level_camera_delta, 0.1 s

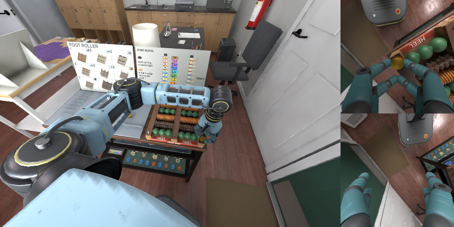R 396 286 -23, 0 100 0, -74 0 67, 112, tips 19 -66 131, 19 66 131, -19 66 131, -19 -66 131. L 156 478 283, -1 100 0, -74 0 67, 19, tips 18 18 130, 19 -18 131, -19 -5 126, -19 6 126. Base. Head 33 49. Camera 549, 0 75 66, 100 0 0

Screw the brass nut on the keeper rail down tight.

R500500500500500500500 L504499495500542500484t500472486i500541473m500525483r500475483 B500500500
